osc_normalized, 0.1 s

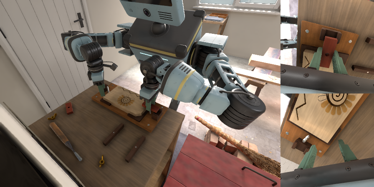R 434 -149 93, -2 3 -100, 69 72 0, 58. L 377 108 73, -1 0 -100, 100 0 -1, 27. Base. Camera 776 333 532, -62 -44 -64, -57 82 -2

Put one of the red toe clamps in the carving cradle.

[0.000, 0.000, 0.000, 0.000, 0.000, 0.000, -0.05, -0.001, 0.006, -0.014, 0.000, 0.000, 0.000, 1.00, 0.000, 0.000, 0.000]
